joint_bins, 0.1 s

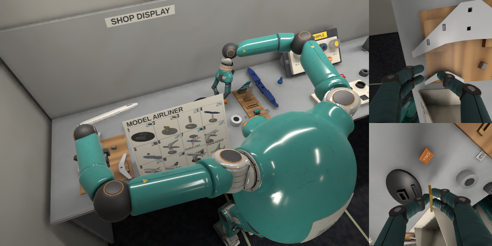R joints 100 49 -86 89 -62 71 35, 462 -52 97, -20 29 -94, -93 -36 9, 0, tips 0 -8 144, 12 8 146, -12 9 146. L joints 79 107 -84 93 -74 77 -18, 359 575 101, -5 2 -100, 94 -33 -6, 25, tips 0 22 145, 12 -21 147, -12 -21 147. Torso joints 473. Base. Camera -156 474 930, 54 -28 -80, -49 -87 -3

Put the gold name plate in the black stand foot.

127 114 129 109 130 133 117 0 128 128 128 128 128 128 128 128 128 128 128 128 128 128 128 128 51 128 128 128 128 128 128 128 128 128 128 128 128 128
